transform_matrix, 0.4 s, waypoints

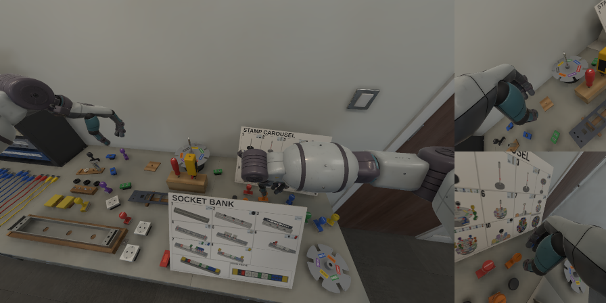R 567 -184 896, 0 0 -100, 35 -94 0, 32, tips 21 32 153, 33 84 155, 9 84 154. L 697 470 1088, 0 0 -100, -95 32 0, 38, tips 21 -29 153, 34 -87 155, 9 -87 154. Base. Head 0 42. Camera 194 0 1459, 74 0 -67, 0 -100 0
right matrix: 0.938 0.345 0.000 0.567 0.345 -0.938 0.003 -0.184 0.001 -0.003 -1.000 0.896; gripper: 0.032; thumb: 0.021 0.032 0.153; index: 0.033 0.084 0.155; middle: 0.009 0.084 0.154
left matrix: -0.324 -0.946 0.003 0.697 -0.946 0.323 -0.004 0.470 0.002 -0.004 -1.000 1.088; gripper: 0.038; thumb: 0.021 -0.029 0.153; index: 0.034 -0.087 0.155; middle: 0.009 -0.087 0.154
base: 0.000 0.000 0.000
head: 0.000 0.734

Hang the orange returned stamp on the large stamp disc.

right matrix: 0.938 0.347 -0.008 0.582 0.347 -0.938 0.003 -0.177 -0.007 -0.006 -1.000 0.874; thumb: 0.021 0.031 0.153; index: 0.033 0.085 0.155
left matrix: -0.323 -0.946 0.002 0.697 -0.946 0.323 -0.003 0.471 0.003 -0.003 -1.000 1.087; thumb: 0.021 -0.028 0.153; middle: 0.009 -0.087 0.155
